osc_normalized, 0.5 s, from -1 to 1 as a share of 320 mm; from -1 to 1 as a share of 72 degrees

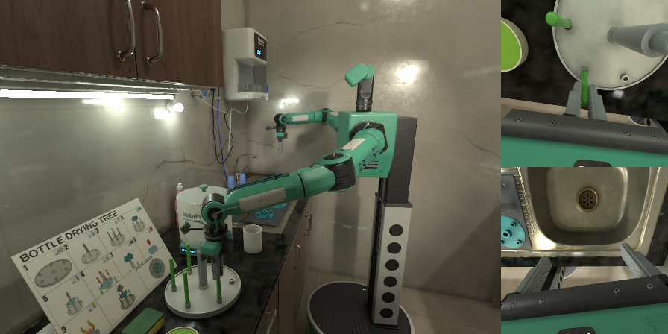R 476 -449 289, 0 0 -100, -1 -100 0, 110. L 598 724 115, 0 -1 -100, -17 -98 1, 11. Base. Camera 381 1402 609, 16 -96 -23, -99 -16 -2

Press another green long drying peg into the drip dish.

[0.000, -0.002, -0.001, 0.000, 0.000, 0.000, -1.00, -0.002, -0.002, -0.035, 0.000, 0.000, 0.000, 1.00, 0.000, 0.000, 0.000]
